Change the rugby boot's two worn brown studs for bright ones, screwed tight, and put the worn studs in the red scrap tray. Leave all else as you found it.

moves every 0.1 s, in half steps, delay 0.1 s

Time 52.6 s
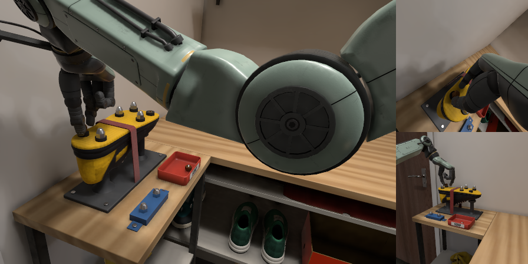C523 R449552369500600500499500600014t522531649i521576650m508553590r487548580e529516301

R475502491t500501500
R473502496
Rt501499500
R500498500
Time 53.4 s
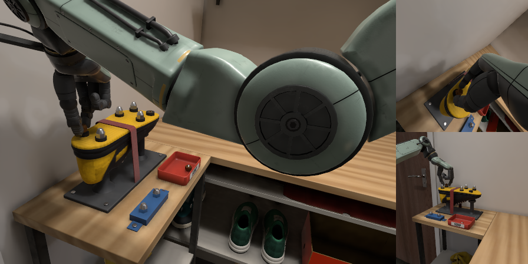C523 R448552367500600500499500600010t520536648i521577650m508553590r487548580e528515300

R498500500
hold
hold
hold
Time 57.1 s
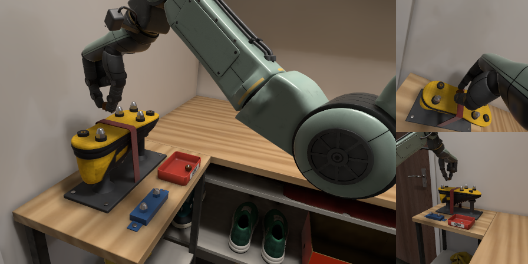C523 R461541374492599507417490555003t520541648i521572650m508555575r487552567e548526308

R592502550512530516500
R592502550512532516500
R591502548512532516500
R591508548512532516500
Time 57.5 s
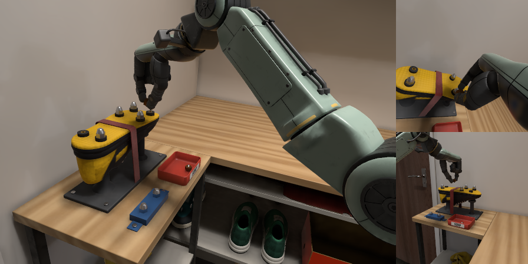C523 R478541384483597517432476570003t520541648i521572650m508555575r487552567e563536302

R583528543510536517500
R566552537508540515500
R538578527502536512500
R514596516495532509500
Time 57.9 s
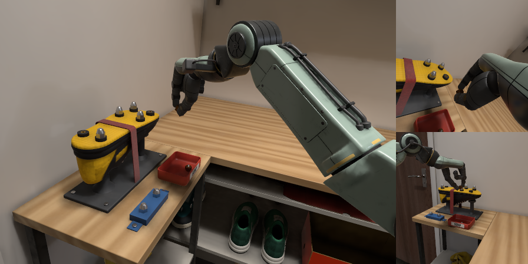C523 R496547395477593529457463583003t520541648i521572650m508555575r487552567e574541293

R501604506493528507500
R494600501495526507500
R494586501495522507500
R494564501497516505500
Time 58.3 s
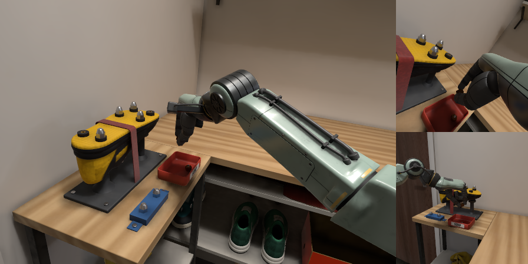C523 R498571397477593530481466592003t520541648i521572650m508555575r487552567e576543289

R496534499498510502500
R498512498
hold
hold
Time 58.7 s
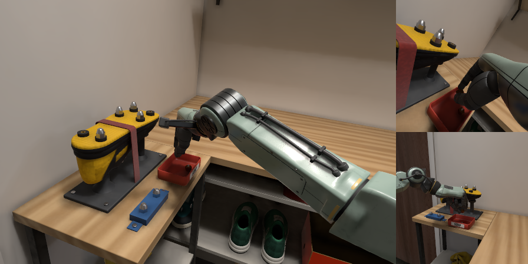C523 R497577397478593530488467593003t520541648i521572650m508555575r487552567e575543289

R500512498
R500526498
R500536498
R500540498
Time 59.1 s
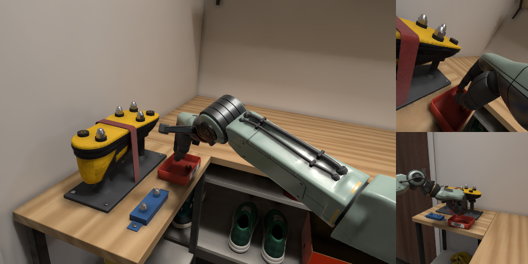C523 R497581397478593530488467593003t520541648i521572650m508555575r487552567e576543288

R500536500
R502526500
R502514500
hold
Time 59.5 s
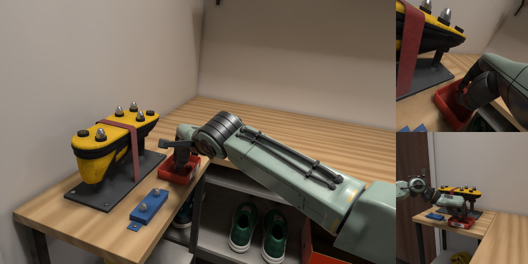C523 R497588397478593530488467593003t520541648i521572650m508555575r487552567e576543288

hold
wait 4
R500498502
hold
R500500500
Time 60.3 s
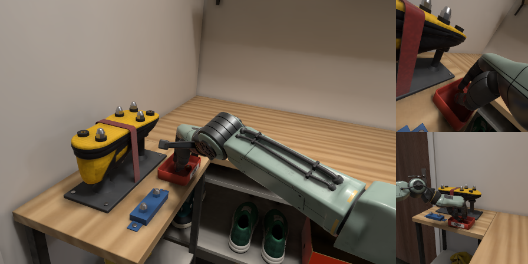C523 R497588397478593530488467593003t520541648i521572650m508555575r487552567e576543288

hold
Rt502509497i501492498
R502500498500498500500t500503499i500497499
R501500496t500499500i500500499
R501498496500498500500i500501500
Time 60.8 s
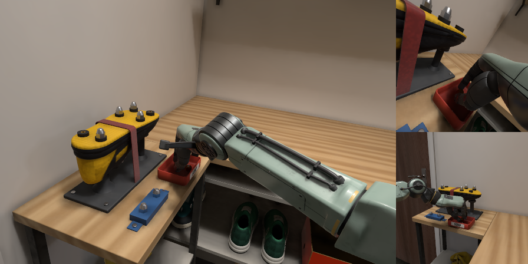C523 R497588397477593530487467593004t519540648i521572650m508555575r487552567e576543288

R499496496t500499500
R499482496i500501500
R500464498500502500500t501497500i500502500
R504442499t500496500i499504500
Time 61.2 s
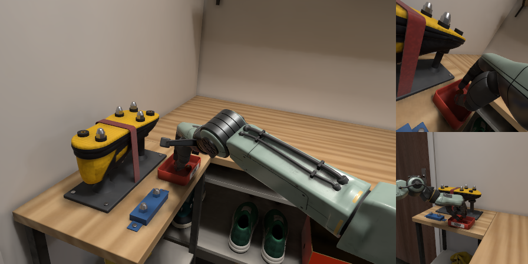C523 R497585396477593530486466593006t519539648i521574650m508555575r487552567e577543287

R508430497t500496500m500500502r500499502
R519436493m500500505r500497507
R527452492m500499506r500497508
R520474495m500498509r500498508
